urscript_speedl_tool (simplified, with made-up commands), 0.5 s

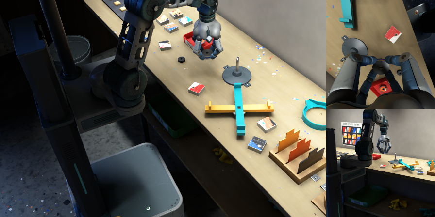R 89 1011 1287, 0 100 0, -70 0 71, 37, tips 0 -27 156, 28 0 157, 0 29 158, -28 0 157. Base. Camera 1961, -6 71 70, 100 9 0

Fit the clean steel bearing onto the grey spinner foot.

speedl(in_tool([-0.137, -0.154, 0.000, 0.00, 0.00, 0.00]), a=5)
rq_move(219)
set_thumb([0.000, -0.001, 0.002])
set_index([0.000, 0.000, 0.000])
set_middle([0.000, 0.000, 0.000])
set_ring([0.000, 0.000, 0.000])
set_base([0.000, 0.000, 0.000])
